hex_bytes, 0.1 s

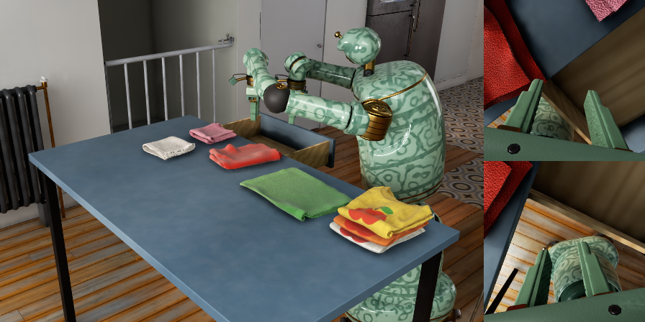R 191 644 1887, -7 100 2, 20 -1 98, 30. L 52 639 1916, 0 100 0, 21 0 98, 47. Base. Camera 1553, 0 40 92, 100 0 0

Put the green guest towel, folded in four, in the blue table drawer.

805802804800800800BA880080080080080080093B81A80F84D
